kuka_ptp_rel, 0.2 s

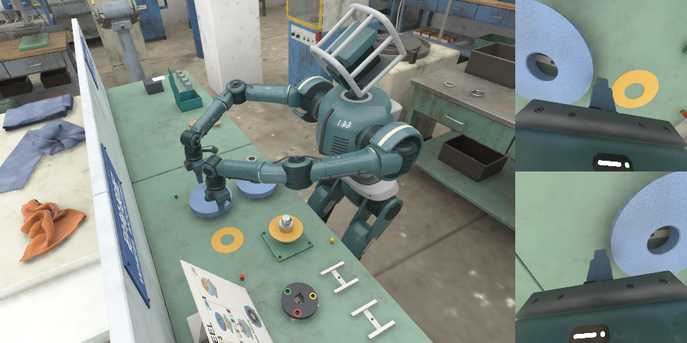R joints 94 43 -109 75 -83 75 -154, 551 -298 57, 1 -1 -100, -9 100 -1, 0. L joints 91 -13 -107 43 -77 79 -120, 535 -88 61, 0 0 -100, -8 100 0, 0. Torso joints 370. Base. Camera 734 731 912, -31 -71 -63, -89 45 -6

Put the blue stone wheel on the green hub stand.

R: PTP_REL {A1 -1.53, A2 -0.67, A3 -0.13, A4 -0.95, A5 -0.47, A6 -1.36, A7 -0.11}
R: GRIP(0.3)
L: PTP_REL {A1 -1.64, A2 -0.51, A3 -0.64, A4 -1.39, A5 -0.60, A6 -1.07, A7 -0.68}
L: GRIP(0.5)
